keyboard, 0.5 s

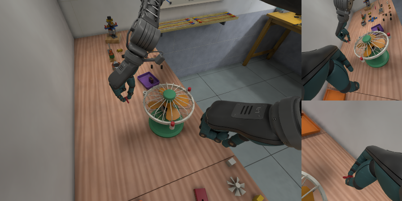R -99 387 341, 0 100 -2, -84 -1 -55, 1, tips 16 34 125, 17 56 126, 7 45 63, -10 43 56. L 142 291 140, 1 100 0, 78 -1 -62, 18, tips 15 -23 125, 15 -70 125, 6 -43 74, -10 -40 66. Base. Camera 560, -1 76 64, 100 1 0

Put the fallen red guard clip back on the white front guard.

R> d54 r32 w32 i24 q19 j24 x1 L> x1
